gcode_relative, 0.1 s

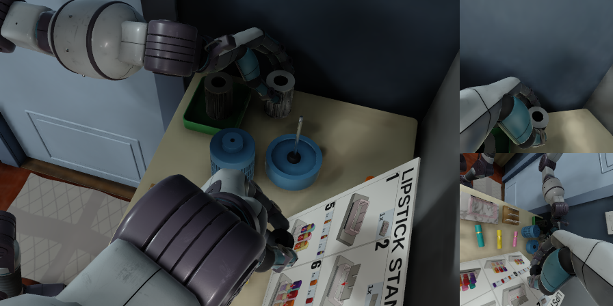R 651 -262 257, 61 -5 -79, -20 96 -22, 20, tips 21 38 153, 34 78 154, 9 79 154. L 747 152 78, 62 -27 -74, -42 -91 -1, 51, tips 22 -21 153, 34 -92 155, 9 -93 155. Base. Camera 565 -497 785, 8 57 -82, 99 -13 0

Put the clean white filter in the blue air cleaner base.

T1 G91 G1 X0.0 Y0.0 Z0.0 A0.0 B0.0 C0.0 S5.1
T2 G91 G1 X0.0 Y0.0 Z0.9 A0.0 B0.0 C0.0 S34.6
T2 M100 (thumb) 0.1 -1.8 -0.2
T2 M100 (index) -0.5 1.1 -0.1
T2 M100 (middle) 0.0 1.0 -0.1
